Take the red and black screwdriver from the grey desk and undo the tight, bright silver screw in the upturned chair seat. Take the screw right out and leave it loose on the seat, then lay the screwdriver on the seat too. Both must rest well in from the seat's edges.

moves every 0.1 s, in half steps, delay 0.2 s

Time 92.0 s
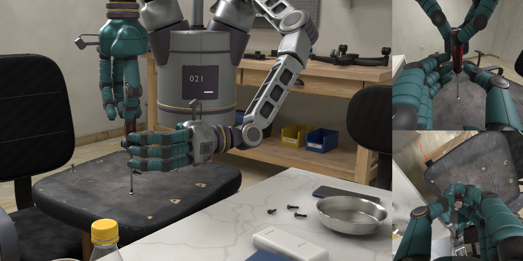C514 R453561554500600500457500590022t500477731i537502732m500527734r463514735e458417652 L459587557406499465465499594035t500533731i537469734m500470735r463469734e583511657

hold
hold
hold
hold
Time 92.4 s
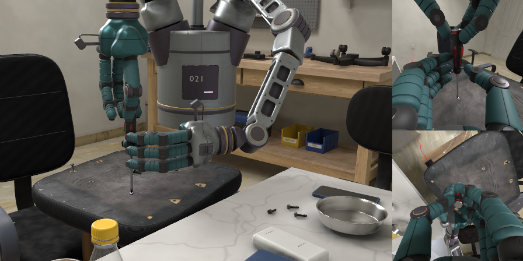C514 R453561554500600500457500590022t500477731i537502732m500527734r463514735e458417652 L459587557404501471471499596035t500533731i537469734m500470735r463469734e579510656

Lt500496500i500504500m500505500r500505500
hold
Lt500496500i500504500m500505500
Lt500496500i500504500m500505500r500505500
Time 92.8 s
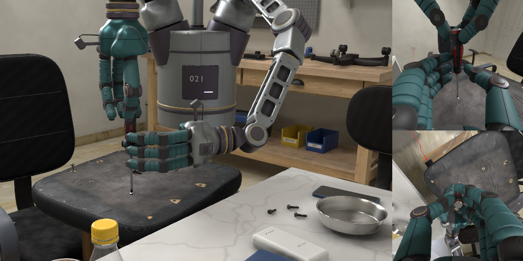C514 R453561554500600500457500590022t500477731i537502732m500527734r463514735e458417652 L459587557405501470470500595030t500531731i537471734m500473735r463472734e579510656

Lt500496500i500505500m500505500r500505500
Lt500496500i500499500m500505500r500505500
Lt500496501i500499500m500501500r500505500
Lt500501500r500505500
